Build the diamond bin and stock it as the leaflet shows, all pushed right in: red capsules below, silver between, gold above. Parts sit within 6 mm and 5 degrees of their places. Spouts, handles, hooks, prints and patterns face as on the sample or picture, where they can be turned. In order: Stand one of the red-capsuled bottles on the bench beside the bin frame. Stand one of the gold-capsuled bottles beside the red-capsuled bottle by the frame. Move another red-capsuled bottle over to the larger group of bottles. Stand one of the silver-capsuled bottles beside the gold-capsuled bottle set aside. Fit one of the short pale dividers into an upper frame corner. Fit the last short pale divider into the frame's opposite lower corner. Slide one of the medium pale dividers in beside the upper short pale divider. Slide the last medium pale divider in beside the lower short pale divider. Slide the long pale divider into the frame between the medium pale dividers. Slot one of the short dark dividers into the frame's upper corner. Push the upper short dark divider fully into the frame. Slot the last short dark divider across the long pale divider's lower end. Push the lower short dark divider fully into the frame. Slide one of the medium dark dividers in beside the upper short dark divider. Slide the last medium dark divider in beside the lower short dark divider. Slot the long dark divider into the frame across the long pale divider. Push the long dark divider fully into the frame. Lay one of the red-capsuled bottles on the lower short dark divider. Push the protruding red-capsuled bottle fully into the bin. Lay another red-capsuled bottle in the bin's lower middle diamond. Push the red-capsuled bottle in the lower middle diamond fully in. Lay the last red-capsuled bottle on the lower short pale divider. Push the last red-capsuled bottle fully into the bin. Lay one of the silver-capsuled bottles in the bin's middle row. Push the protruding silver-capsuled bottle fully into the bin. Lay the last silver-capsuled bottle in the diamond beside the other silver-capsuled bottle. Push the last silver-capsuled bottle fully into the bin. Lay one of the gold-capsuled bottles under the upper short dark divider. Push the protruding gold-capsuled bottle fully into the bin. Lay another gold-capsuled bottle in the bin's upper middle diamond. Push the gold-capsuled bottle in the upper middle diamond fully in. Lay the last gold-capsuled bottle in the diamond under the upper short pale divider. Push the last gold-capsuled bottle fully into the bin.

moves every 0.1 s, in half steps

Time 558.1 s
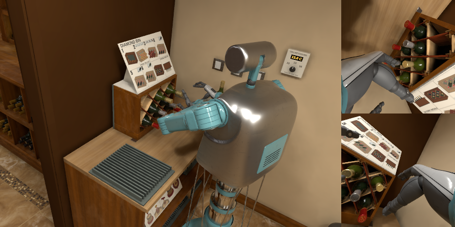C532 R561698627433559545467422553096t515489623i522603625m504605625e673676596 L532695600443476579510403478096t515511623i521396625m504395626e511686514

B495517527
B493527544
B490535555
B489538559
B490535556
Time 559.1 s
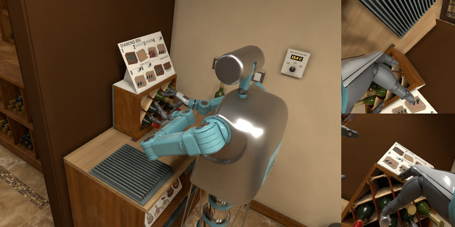C532 R512698590423559525454422542096t515489623i522603625m504605625e628676590 L492695555424476560516403481096t515511623i521396625m504395626e495686467

B500529543
B500538555
B499541559
B499538555
B500530543
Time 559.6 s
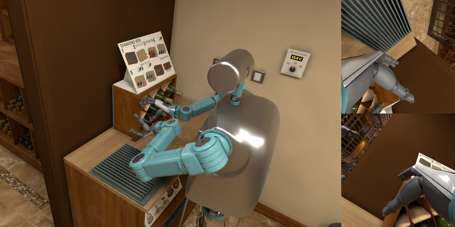C532 R479698556420559509446422531096t515489623i521603625m504605625e593676580 L466695518413476544519403485096t515511623i521396625m504395626e487686433

B500518527
hold
hold
hold
hold
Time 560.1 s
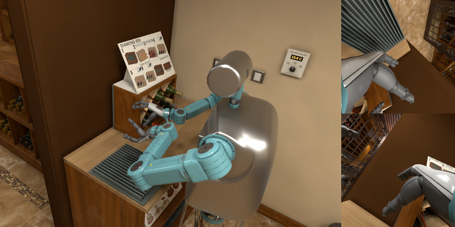C532 R473698548419559506445422529096t515489623i521603625m504605625e586676577 L462695510411476540520403486096t515511623i521396625m504395626e486686425

hold
hold
hold
hold
hold
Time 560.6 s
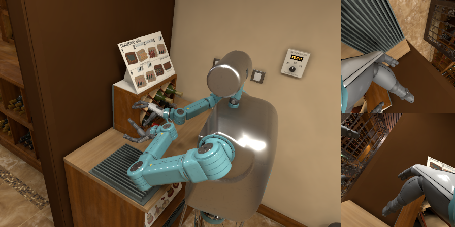C532 R473698548419559506445422529096t515489623i521603625m504605625e585676577 L462695510411476540520403486096t515511623i521396625m504395626e486686425

R507498507501508499500t500502501i500499500m500497500
R515496516501516496500t500506502m500499500
R524494522502526493500t500501500m500498500
R528492526503532492500t500505501i500501500m500498500
R529492527504534490500t500498500i500504499m500499500
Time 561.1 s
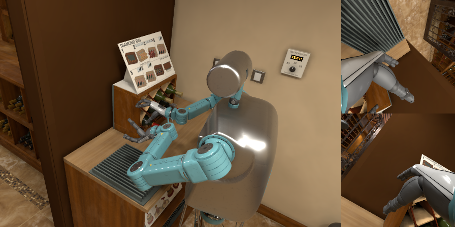C532 R477697553424562520447424537093t515493624i521598627m504603625e586677577 L462695509411476540520403486096t515511623i521396625m504395626e486686425

R529492530504536490500
R531492531504536490500i500503499
R531490531504536490500e483508494
R529492533504536490500e479508493
R528492531504536490500e477512491
